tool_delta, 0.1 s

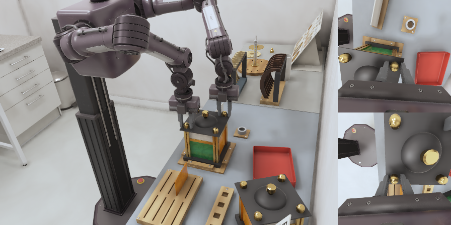R -6 694 1015, 0 100 1, 95 0 -32, 29. L 153 694 1075, 0 100 0, 95 0 -32, 29. Base. Camera 882, -6 53 85, 99 11 0

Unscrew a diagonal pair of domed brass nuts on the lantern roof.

R501499500500500558500 L499500500500500558500 B500500500
